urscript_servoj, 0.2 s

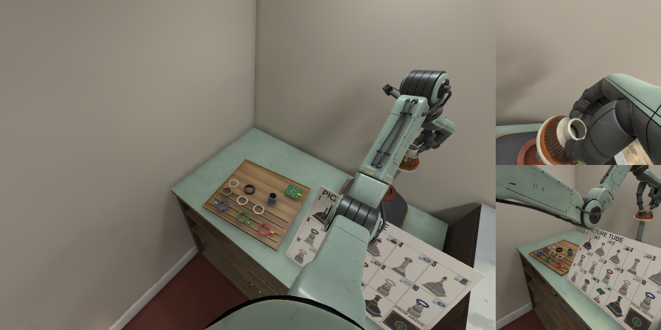R joints 11 57 79 -24 -103 28, 793 -208 354, 2 -2 -100, 63 -78 3, 32, tips 18 31 148, 32 82 151, 8 81 148, -14 51 67. Torso joints 599. Base. Camera 103 34 819, 62 30 -72, 43 -90 0
servoj([0.1918, 0.9934, 1.3738, -0.4250, -1.7957, 0.4813])
rq_move(185)
set_thumb([0.018, 0.031, 0.148])
set_index([0.032, 0.082, 0.151])
set_middle([0.008, 0.081, 0.148])
set_ring([-0.014, 0.051, 0.067])
set_torso([0.599])
set_base([0.000, 0.000, 0.0000])

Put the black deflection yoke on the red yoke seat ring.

servoj([0.1811, 0.9872, 1.3721, -0.4554, -1.7956, 0.5121])
rq_move(217)
set_thumb([0.022, 0.049, 0.143])
set_index([0.030, 0.068, 0.147])
set_middle([0.008, 0.078, 0.147])
set_base([0.000, 0.000, -0.0001])
